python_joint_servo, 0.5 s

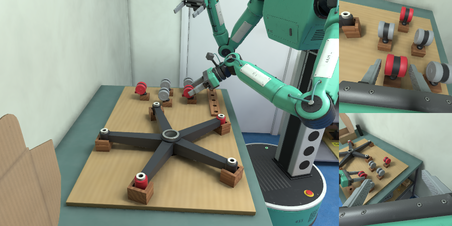R joints 13 29 22 140 -115 91 -9, 487 -301 342, 75 49 -46, 57 -82 6, 110. L joints 34 31 -70 119 -5 -70 -117, 547 42 77, 79 -23 -57, -28 -96 0, 60. Torso joints 664. Base. Camera 883 1048 537, -20 -85 -48, -97 23 1
right.servo_j([0.218, 0.513, 0.386, 2.450, -2.010, 1.593, -0.149])
right.gripper.move(0.110)
left.servo_j([0.588, 0.546, -1.219, 2.070, -0.092, -1.226, -2.034])
left.gripper.move(0.060)
torso.move(0.664)
base.move(0.000, 0.000, 0.000)

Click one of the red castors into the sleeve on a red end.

left.servo_j([0.584, 0.544, -1.221, 2.068, -0.108, -1.224, -2.029])
left.gripper.move(0.030)
